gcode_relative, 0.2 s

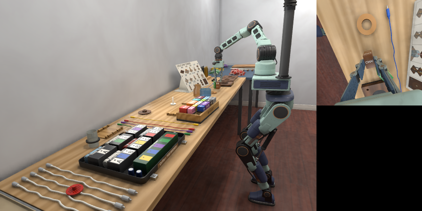R 434 -378 861, 1 0 -100, 100 -3 1, 33. Base. Camera -2 1692 1235, 45 -85 -28, -89 -45 -7

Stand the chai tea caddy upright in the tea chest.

G91 G1 X-0.1 Y1.9 Z43.6 A0.0 B0.0 C-0.5 S27.3
